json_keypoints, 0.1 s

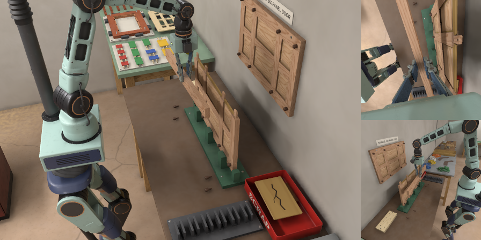R 465 141 1123, -1 -2 -100, 99 11 -1, 18. Base. Camera 199 -1180 1953, 14 77 -62, 98 -21 -5
{"arm": {"points": [465.8, 143.7, 1242.5, 445.4, 139.2, 1122.8, 483.6, 143.5, 1122.3]}, "base": [0.0, 0.0, 0.000]}

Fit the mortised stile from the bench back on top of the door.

{"arm": {"points": [491.1, 131.9, 1287.5, 479.7, 128.7, 1167.7, 499.7, 130.5, 1167.4]}, "base": [-0.1, 0.0, 0.000]}
